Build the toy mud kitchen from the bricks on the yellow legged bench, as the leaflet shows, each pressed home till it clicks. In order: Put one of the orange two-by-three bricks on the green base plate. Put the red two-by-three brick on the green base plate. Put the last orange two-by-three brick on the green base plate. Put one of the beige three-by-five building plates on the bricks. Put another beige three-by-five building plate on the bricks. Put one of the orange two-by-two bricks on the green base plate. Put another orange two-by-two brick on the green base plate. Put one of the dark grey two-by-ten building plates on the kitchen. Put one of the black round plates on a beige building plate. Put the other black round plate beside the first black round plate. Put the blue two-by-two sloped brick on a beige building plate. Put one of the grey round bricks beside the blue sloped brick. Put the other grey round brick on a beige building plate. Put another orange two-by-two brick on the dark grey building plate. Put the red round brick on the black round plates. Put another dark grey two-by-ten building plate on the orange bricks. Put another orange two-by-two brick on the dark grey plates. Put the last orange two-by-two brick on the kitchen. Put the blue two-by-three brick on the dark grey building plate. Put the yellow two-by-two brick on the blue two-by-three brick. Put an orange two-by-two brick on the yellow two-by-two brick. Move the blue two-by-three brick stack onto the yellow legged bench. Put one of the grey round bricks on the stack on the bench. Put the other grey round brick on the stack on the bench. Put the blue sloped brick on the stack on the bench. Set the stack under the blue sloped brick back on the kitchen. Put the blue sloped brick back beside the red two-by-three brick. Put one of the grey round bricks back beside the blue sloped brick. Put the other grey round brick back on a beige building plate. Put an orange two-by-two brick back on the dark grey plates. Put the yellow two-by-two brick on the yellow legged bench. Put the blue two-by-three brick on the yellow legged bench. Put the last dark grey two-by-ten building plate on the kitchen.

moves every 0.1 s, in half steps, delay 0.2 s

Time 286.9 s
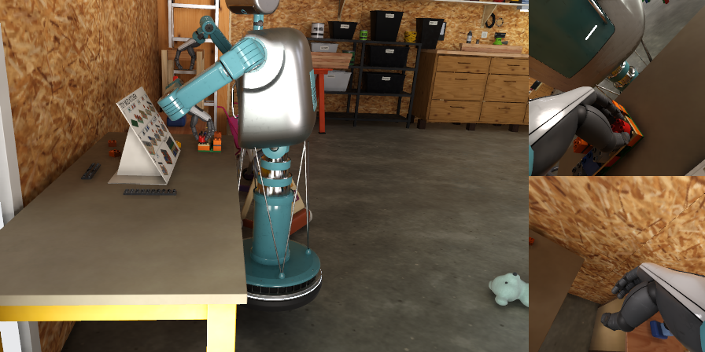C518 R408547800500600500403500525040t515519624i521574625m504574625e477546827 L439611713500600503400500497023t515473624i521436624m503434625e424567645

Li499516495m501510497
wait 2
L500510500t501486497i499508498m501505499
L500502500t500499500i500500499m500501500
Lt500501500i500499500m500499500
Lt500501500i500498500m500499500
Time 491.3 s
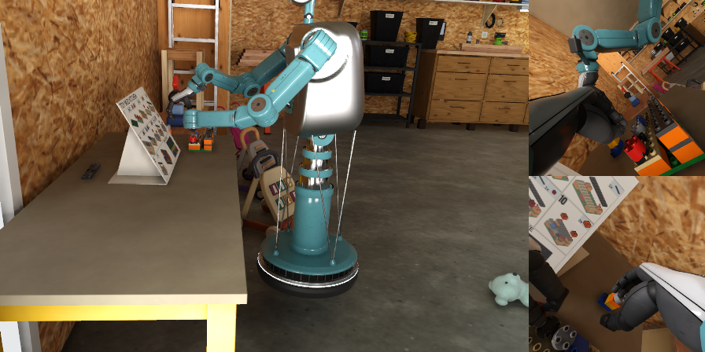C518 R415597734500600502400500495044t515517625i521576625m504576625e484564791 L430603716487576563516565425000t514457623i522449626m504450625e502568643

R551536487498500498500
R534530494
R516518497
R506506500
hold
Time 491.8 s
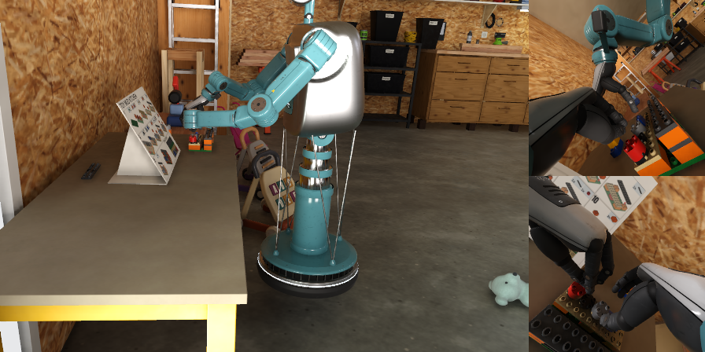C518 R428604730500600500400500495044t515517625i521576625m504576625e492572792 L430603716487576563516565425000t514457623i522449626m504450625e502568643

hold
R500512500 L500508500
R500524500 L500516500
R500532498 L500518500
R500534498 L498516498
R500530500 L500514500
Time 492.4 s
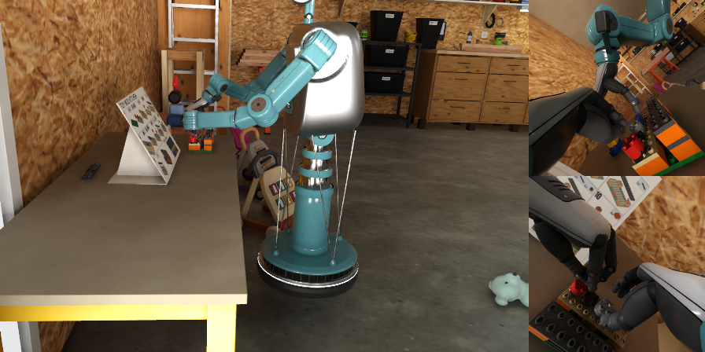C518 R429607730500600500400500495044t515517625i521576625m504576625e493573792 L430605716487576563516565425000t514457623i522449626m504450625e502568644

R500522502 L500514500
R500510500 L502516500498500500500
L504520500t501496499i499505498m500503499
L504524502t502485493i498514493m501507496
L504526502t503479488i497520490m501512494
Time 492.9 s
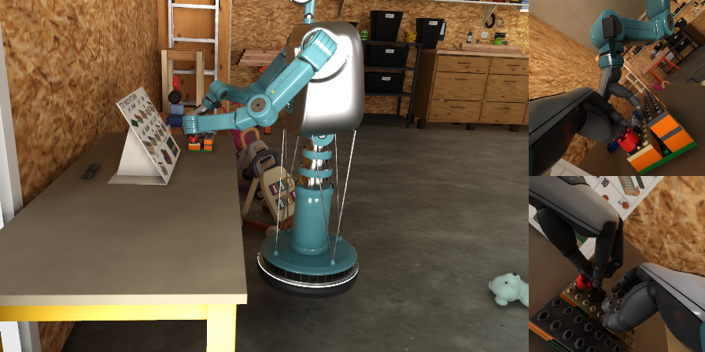C518 R429613730500600500400500494044t515517625i521576625m504576625e495574791 L430608716486576563516565425000t514455622i523448626m504449625e501569646

Lt503484492i496516492m501510495
Lt502490496i496511496m501508498
Lt503495498i500510496m501506498
Lt503499501i501508498m500505499
Lt501502502i498505498m500504499
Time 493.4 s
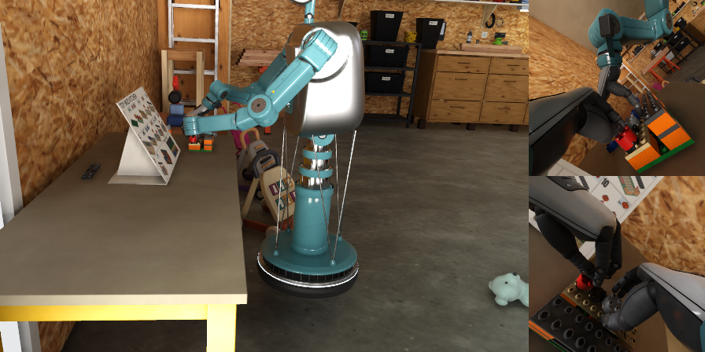C518 R429613730500600500400500495044t515517625i521576625m504576625e495574791 L430609716486576564515565426000t513451620i519448626m504449625e501569647

hold
R496500500 Lt502501501i498507497
hold
hold
hold
R498502500t500507500i500495501m500495501 L504526502
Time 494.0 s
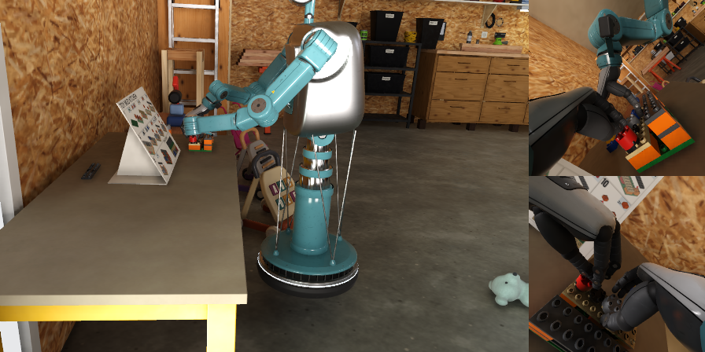C518 R429613730500600500400500495044t515517625i521576625m504576625e495574791 L430609716485576564515565426000t514451621i521447626m504449625e502569647

Rt500512500i500490501m500490501 L504530502
Rt500513499i500488500m500488500 L504532504
Rt500503499i500497499m500498499 L504534504
Rt501511497i499493498m500497498 L504534504
Rt502523493i499487496m500494497
Rt503529490i499482494m500491497 L504534504
Rt502521493i499487496m500494498
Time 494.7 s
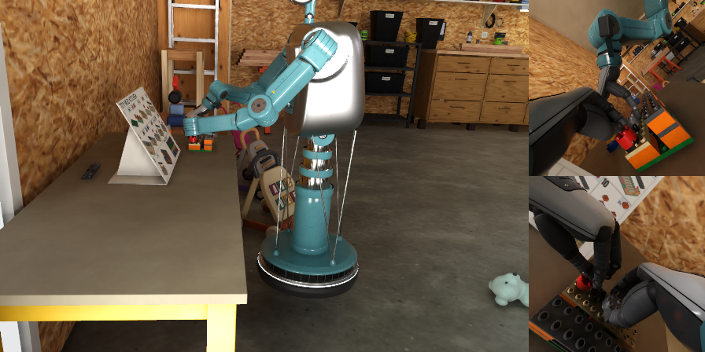C518 R429613730500600500400500495026t515527624i521567625m504568625e495574791 L430609716485575564515566426000t514450621i521447626m504448625e501569647

Rt502518494i499488496
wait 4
R494500502
hold
Rt502520493
Rt502523492i499486496m500493498
Rt502526491i499484495
Rt503527490m501492497
Rm501492497
R494496502
R494494502
R494492500
R496488500
R496486500
R496486500
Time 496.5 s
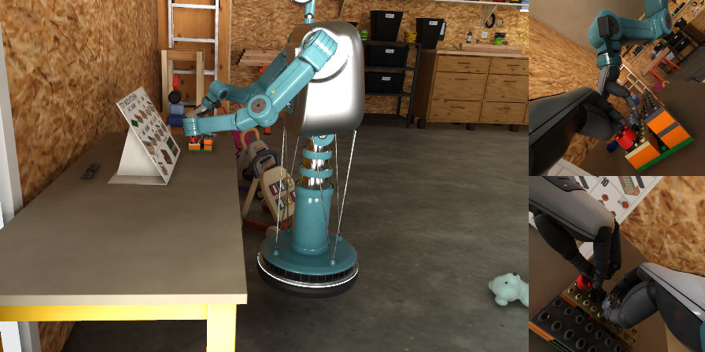C518 R429613730500600500400500495024t515528624i521566625m504567625e495574791 L430609716485575564515566426000t514450621i521447626m504448625e501569647

R500498500t502523492i499485495m500492497
Rt501518495i500488497m500494498
R498502500
hold
hold
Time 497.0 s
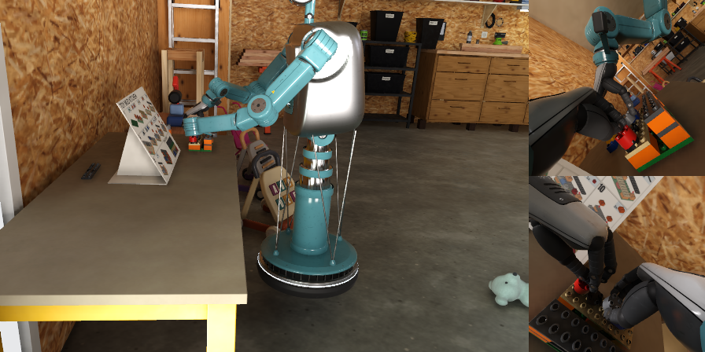C518 R428610730500600500400500495024t515528624i521567625m504567625e494573791 L430609716485575564515566426000t514450621i521447626m504448625e501569648

hold
R498504500
R500506500
hold
hold
hold
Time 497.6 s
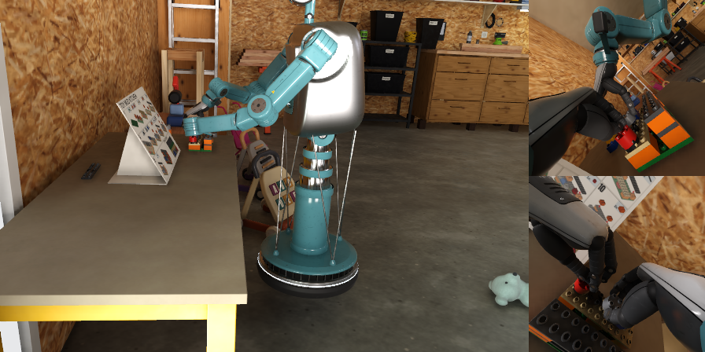C518 R428611730500600500400500495024t514528624i522566625m504567625e495573791 L430609716485575564515566426000t514450621i521447626m504448625e501569648

R496498500 L504522502e498496498
R496490498 L504510500
R494468500e486488505 L502496500
R490448503e478482505 L500482500
R473442511 L500472500
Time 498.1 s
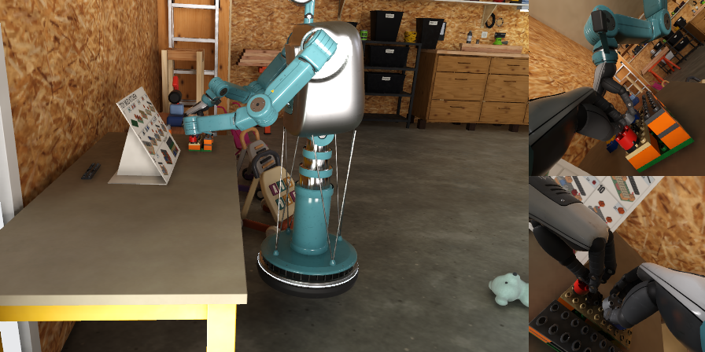C518 R428609730500600500400500495024t514528624i522566625m504567625e494573791 L430609716486576563515565425000t514451621i521447626m504449626e501569646

R455450518 L500470500500498500500m500502498
R439464525 L506476502500488500500t502498500m500503498
R431480530 L516482507500476498500t503497499i499508497
R428492532502502500500 L529488511500466500500t503497499i499509497
R430498532t503520494i498488496 L535494514500462500500t503496499m501504498
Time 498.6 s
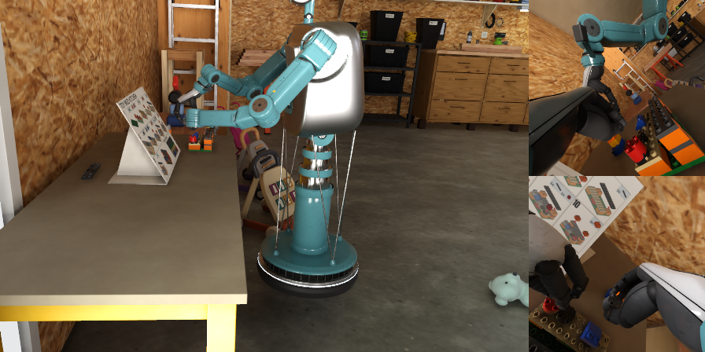C518 R417597735500600500400500495024t514528624i522566625m504567625e487567792 L430603716483577561520564426000t513452622i521448626m504449625e503569641

R443502525t503523492i498486495m501493497 L531498514502466500500t503498500i499508497m501503498
R459504518t503526491i499484494m501492497 L523500511502474500500t502504501i500503499m500501499e520494469
R467506514500500502500t503524492i499485495 L520502509500480500500t501505501e509492476
R469504514t502518494i499489496m500495498 L521502511502482500500i500503499
R475506511 L523502515502480502500t501504501m500501500
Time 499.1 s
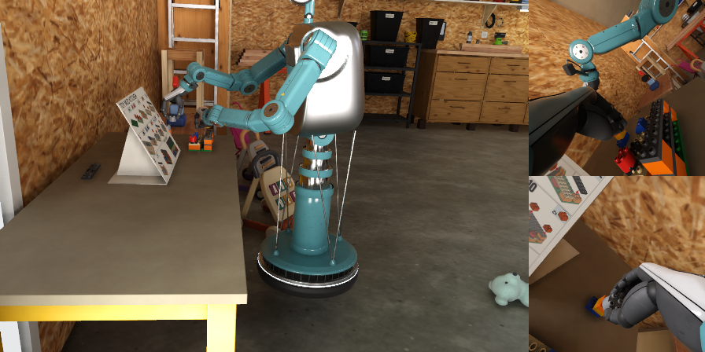C518 R403597741501600501400501495024t515528624i521566625m504567625e481561790 L437601719466577554541563434000t513453622i522448626m504449625e514571630

R482508507 L523502515502476502500i500502499
R490508505t502518495m501494498 L523506511500474500500
R492506504 L520510507500472500500i500501500m499500500
R492506504 L516514507498472500500t500504501
R494506502 L510514503498480500500
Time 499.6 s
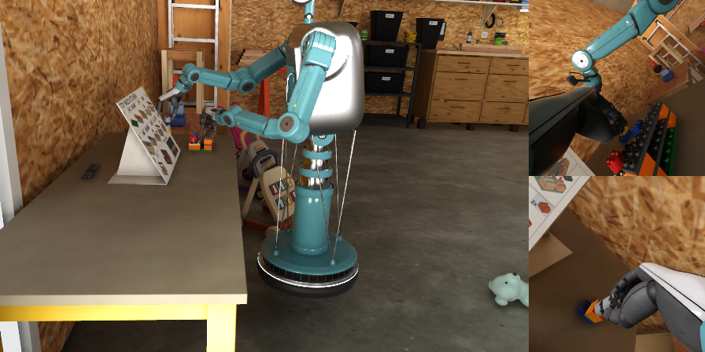C518 R397598743500600501400500495024t515528624i521567625m504568625e479559789 L443602722456576547553565445000t513454622i523449626m503450626e529581638

R496504500
L500502500m501500500
Lt501503500
hold
hold
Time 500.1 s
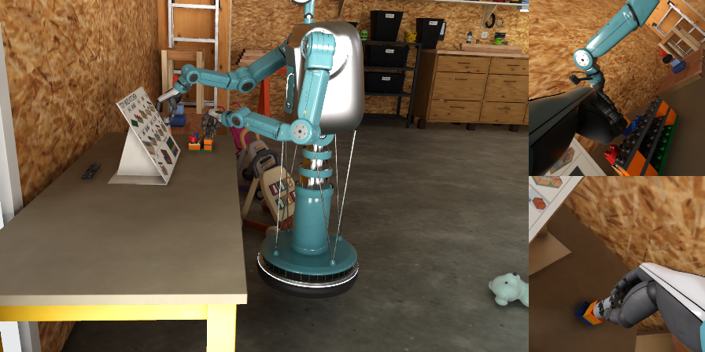C518 R396599744500600501400500495023t515528624i521565624m504568625e479558789 L444604723451577541559564451000t513455622i523449626m503450626e541587650

Ri500491498m500492498 Lt500502501
hold
hold
R502500502
hold
hold
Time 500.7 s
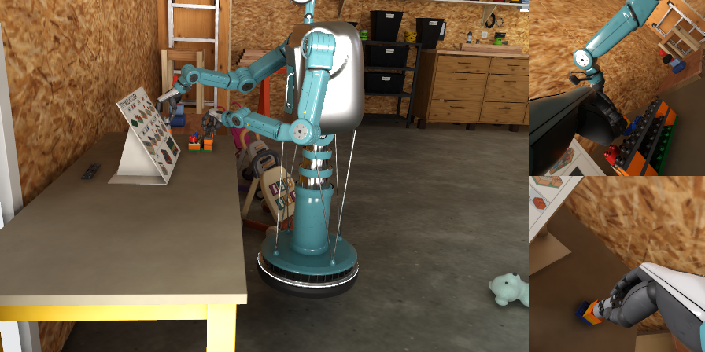C518 R396599744500600501400500495023t515528624i521565624m504568625e479558789 L444604723451577541559564451000t513456621i522449626m503450626e541587651

hold
R502502496502500502500t500516495i499492498
R502506494504500502500t500513496i499494498m501493497
R502506494504498502500t500512497i500495499m501494498
R502504496t500511497
R502504496502498502500t500510497i500496499
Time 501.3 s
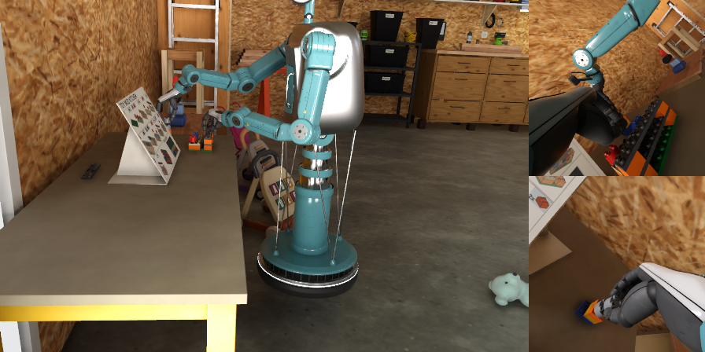C518 R397600743499600503400499495023t515528624i521565625m504568625e479559788 L444604723451577541559564451000t513456621i522449626m503450626e541587650

Rm500495498 Lm500501499
Rt500509498i499497499
hold
hold
R500502500498502500500t500509498
